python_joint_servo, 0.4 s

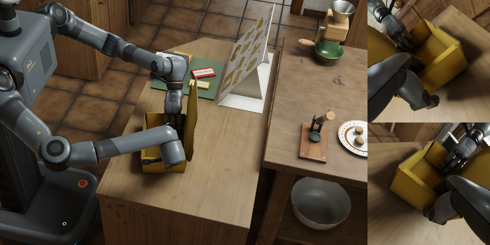R joints 61 42 -52 67 105 -78 -75, 634 -135 833, 4 1 -100, -23 97 0, 5, tips 17 40 122, 25 62 124, 6 61 124, -14 62 121. L joints 35 33 -28 97 69 -78 -39, 586 89 832, 4 -1 -100, -19 98 -1, 46, tips 17 -16 123, 26 -78 125, 6 -78 125, -15 -78 121. Torso joints 595. Base. Camera 861 -1195 2179, -12 69 -72, 98 21 4
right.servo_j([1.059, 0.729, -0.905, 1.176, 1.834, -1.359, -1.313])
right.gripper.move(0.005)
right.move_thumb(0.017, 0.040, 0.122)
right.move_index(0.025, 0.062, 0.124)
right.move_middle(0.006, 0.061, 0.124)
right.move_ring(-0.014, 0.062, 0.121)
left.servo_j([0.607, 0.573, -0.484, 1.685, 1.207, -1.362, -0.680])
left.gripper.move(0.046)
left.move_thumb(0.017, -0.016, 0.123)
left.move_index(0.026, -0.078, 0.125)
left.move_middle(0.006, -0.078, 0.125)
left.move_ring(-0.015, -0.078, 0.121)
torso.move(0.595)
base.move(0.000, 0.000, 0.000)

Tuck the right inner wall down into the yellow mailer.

right.servo_j([1.057, 0.723, -0.910, 1.166, 1.831, -1.356, -1.318])
right.gripper.move(0.000)
right.move_thumb(0.018, 0.048, 0.119)
right.move_index(0.025, 0.058, 0.122)
right.move_middle(0.006, 0.058, 0.123)
right.move_ring(-0.014, 0.061, 0.121)
left.servo_j([0.635, 0.586, -0.463, 1.710, 1.227, -1.401, -0.648])
left.gripper.move(0.045)
left.move_index(0.027, -0.077, 0.125)
left.move_middle(0.006, -0.079, 0.125)
